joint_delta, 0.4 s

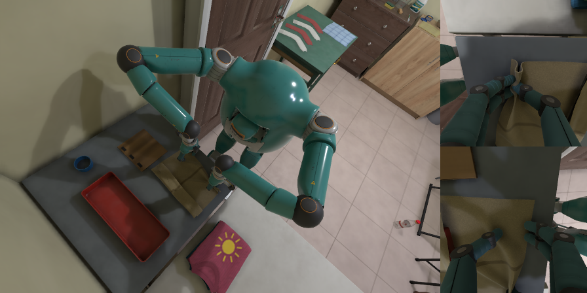R joints 111 64 -108 136 79 -61 -77, 321 -156 22, -2 0 -100, -99 12 2, 35, tips 0 -27 146, 12 25 147, -12 25 147. L joints 107 40 -96 117 -95 69 91, 358 24 17, -1 1 -100, 99 -15 -1, 0, tips 0 7 145, 12 -5 147, -12 -5 147. Torso joints 438. Base. Camera 692 68 924, -49 -13 -86, -56 81 20

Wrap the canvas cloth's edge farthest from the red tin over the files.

R492495497495489503503500t500501500i500501500m500500500 L499499499499499499499500t500483491i500513494m500513494
